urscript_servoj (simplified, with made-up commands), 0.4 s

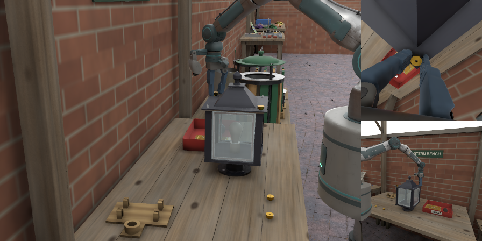R joints 29 52 72 0 56 21, 629 -330 304, 0 0 -100, 77 64 1, 24. Torso joints 327. Base. Camera 169 1271 684, 34 -90 -29, -94 -35 -1
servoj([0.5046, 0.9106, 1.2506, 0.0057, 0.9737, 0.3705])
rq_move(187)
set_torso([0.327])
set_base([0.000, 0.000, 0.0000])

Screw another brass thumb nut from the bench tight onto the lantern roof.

servoj([0.5052, 0.9129, 1.2449, 0.0058, 0.9775, 0.4346])
rq_move(202)
set_base([0.000, 0.000, 0.0002])
